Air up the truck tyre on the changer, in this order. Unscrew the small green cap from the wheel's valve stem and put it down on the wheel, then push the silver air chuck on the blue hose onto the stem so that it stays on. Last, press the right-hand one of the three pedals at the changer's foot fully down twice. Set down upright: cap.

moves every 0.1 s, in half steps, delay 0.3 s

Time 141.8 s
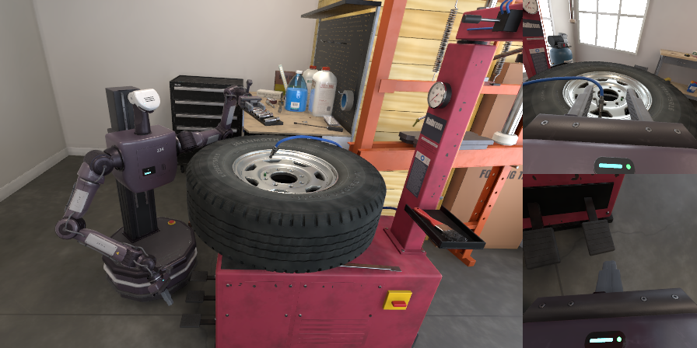C525 R414786489550582472486476404000e306702511 L502581604543510410410498457054e450641689

Le497502503
L498500499
hold
hold
R518510498e524504492
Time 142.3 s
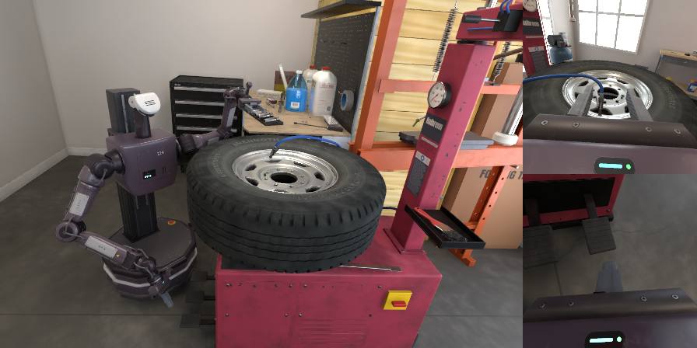C525 R414788489550582472486476404000e305704511 L502583604542510410410498457054e451643688

R538522496e547508484
R552528495e563508482
R554532494e570508487
R556532494e573506490 L496498500
R552534495e570506498
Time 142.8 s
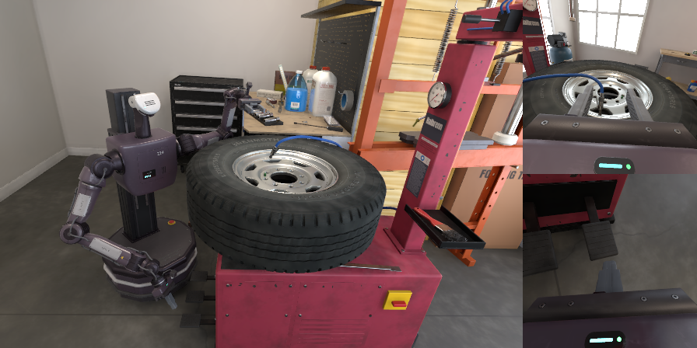C525 R421793489550582472486475404000e314705508 L502583604543510410410498457054e451643689

R534538496
R513542499
R502544501
R501544503
R502544501
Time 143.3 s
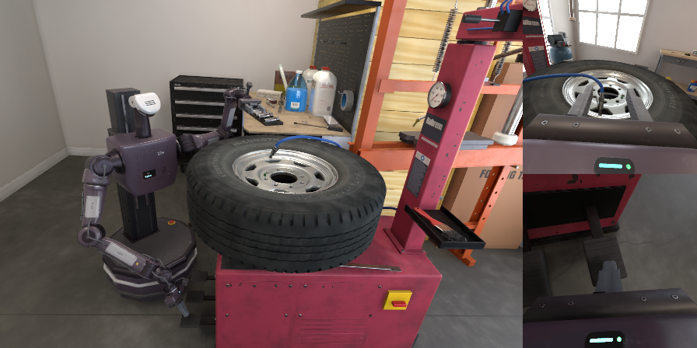C525 R432802487550582472486476404000e328707508 L502583604542510410410498457054e450643689

R504542501e542502508
R504536501
R504530501502500501500
R502524501
R502516501
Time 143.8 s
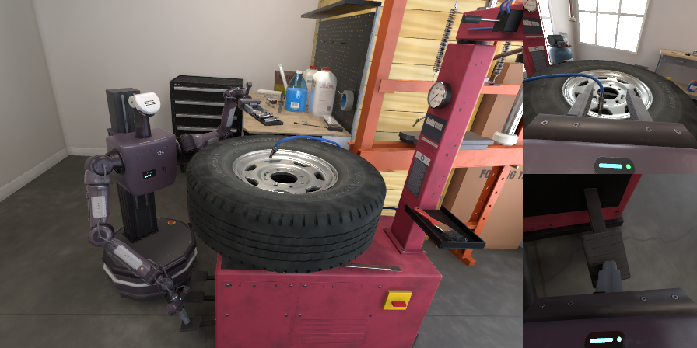C525 R432814487550582471486475404000e339708512 L502583604543510410410498457054e450643689

R501510503
hold
hold
hold
R499512502
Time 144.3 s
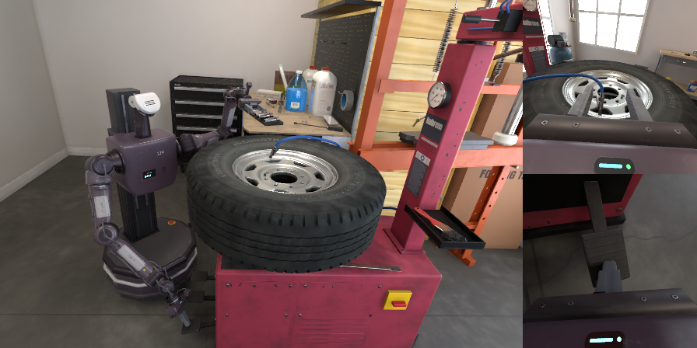C525 R433817487550582472486475404000e342708513 L502583604542510410410498457054e450643689

R499516502
hold
hold
hold
R499492502
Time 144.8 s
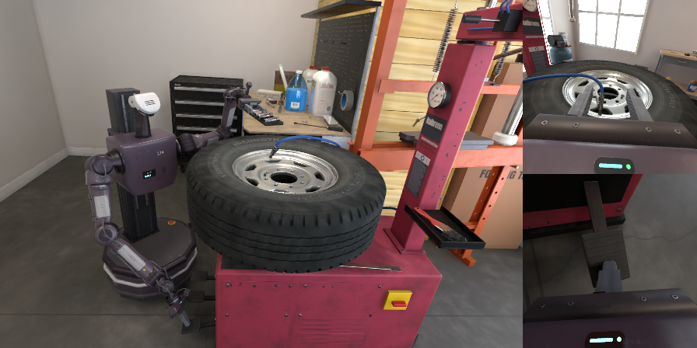C525 R433817487550582471486475404000e342708514 L501583604542510410410498457054e450643689

R497466501
R497440501
R499434502
R502456501
hold
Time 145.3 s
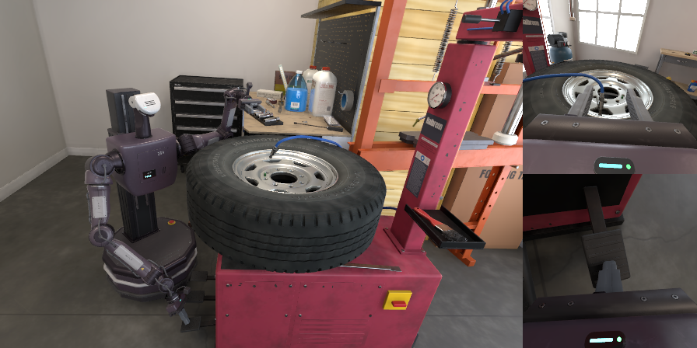C525 R432810487549582472486476404000e335707509 L502583603542510410410498457054e451643689

R498496499
hold
R498502499
R500518500
R500532500499500497500
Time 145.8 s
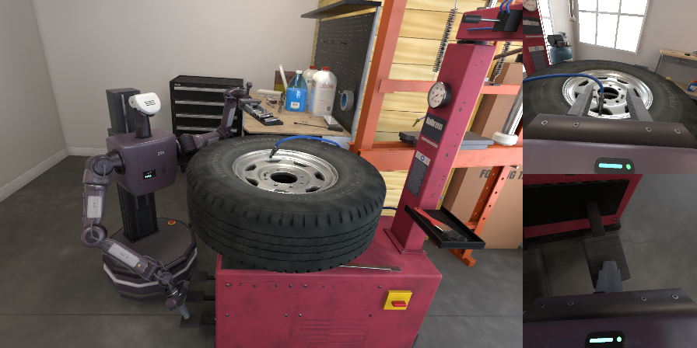C525 R432804487550582472486476404000e332706507 L502583604542510410410498457054e450643689

R500540500
R502542501
R502538501
R502532501
R502526501
